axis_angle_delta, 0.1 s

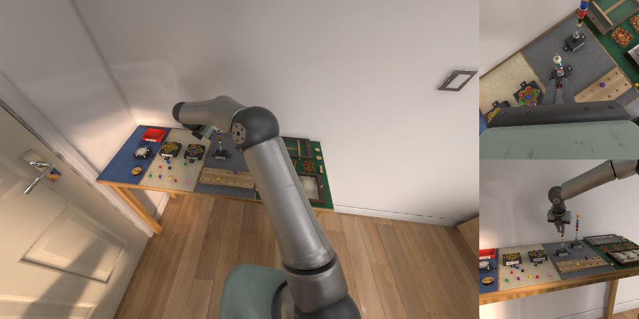R 622 381 165, 44 -25 -86, -50 -86 -1, 11. Camera 9 161 742, 65 10 -76, 15 -99 0

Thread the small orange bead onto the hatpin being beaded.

position: 1.1 -0.8 4.6; rotation: -0.06 -0.01 -1.00 5.9; gripper: 0.8
